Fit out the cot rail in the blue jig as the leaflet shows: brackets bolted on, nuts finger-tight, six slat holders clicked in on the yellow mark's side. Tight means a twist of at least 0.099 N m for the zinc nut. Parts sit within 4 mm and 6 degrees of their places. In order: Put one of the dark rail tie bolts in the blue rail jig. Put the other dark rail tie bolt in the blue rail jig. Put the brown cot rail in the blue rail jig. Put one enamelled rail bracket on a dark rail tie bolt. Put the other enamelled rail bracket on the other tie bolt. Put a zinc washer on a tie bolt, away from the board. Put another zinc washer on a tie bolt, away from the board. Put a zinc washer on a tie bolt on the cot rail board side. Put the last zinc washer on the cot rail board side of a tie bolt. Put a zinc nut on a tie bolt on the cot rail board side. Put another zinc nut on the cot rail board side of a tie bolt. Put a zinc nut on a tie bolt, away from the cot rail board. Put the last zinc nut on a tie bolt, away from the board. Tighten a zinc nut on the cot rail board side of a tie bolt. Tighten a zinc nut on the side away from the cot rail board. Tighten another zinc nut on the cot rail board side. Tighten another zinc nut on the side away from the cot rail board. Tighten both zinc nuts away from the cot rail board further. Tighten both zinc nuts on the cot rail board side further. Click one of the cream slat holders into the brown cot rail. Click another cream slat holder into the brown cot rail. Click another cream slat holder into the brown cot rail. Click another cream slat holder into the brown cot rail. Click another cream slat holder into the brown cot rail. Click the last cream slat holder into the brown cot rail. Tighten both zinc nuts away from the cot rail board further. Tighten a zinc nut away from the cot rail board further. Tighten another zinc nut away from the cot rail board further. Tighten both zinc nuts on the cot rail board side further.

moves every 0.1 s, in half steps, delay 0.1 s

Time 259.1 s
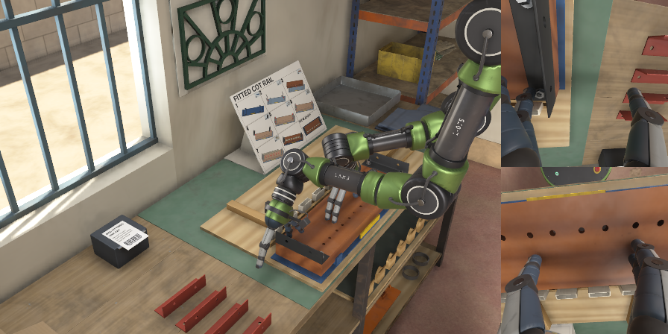C533 R565738566500600500438500422126t500425645i512574647m488574646e637659557 L512735514494600492436490424126t500575646i512397628m488420644e594665481

L487476487500496502500
L493472493502480504500
L493472505500476504500
L490474517500476502500
L492478519500480502500
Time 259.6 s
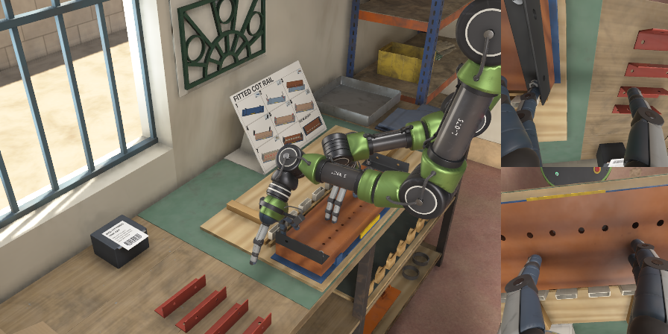C533 R565738566500600500438500422126t500425645i512574647m488574646e637659557 L508730513493599492439490421126t500575646i512397628m488426647e593665481

L494486513
L497492506500494500500
Rm500497502 L500496502
hold
hold
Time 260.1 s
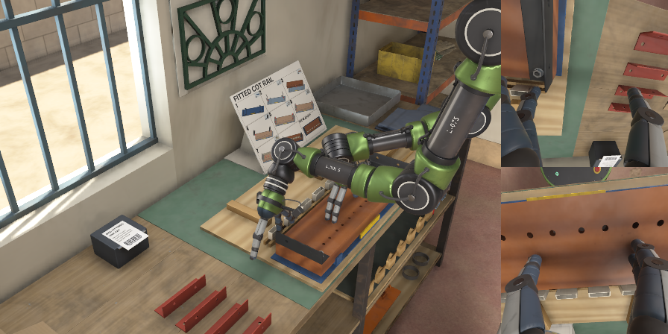C533 R565738566500600500438500422126t500425645i512574647m488574647e637659557 L507728515494599492445490417126t500575646i512397628m488426647e589664484

L526490481
L555482458
L588484431
L604492417502498502500
L600508421
Rm500496501 L582518435
